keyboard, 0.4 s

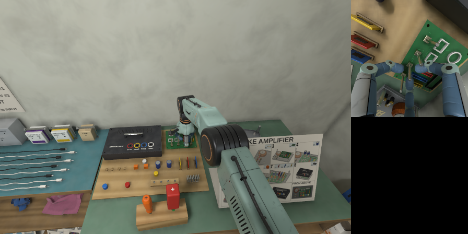R 51 708 614, 1 100 -1, -8 1 100, 26, tips 0 -21 132, 18 11 133, -18 11 132. Base. Camera 762, 0 66 75, 100 0 0

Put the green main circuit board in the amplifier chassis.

> f29
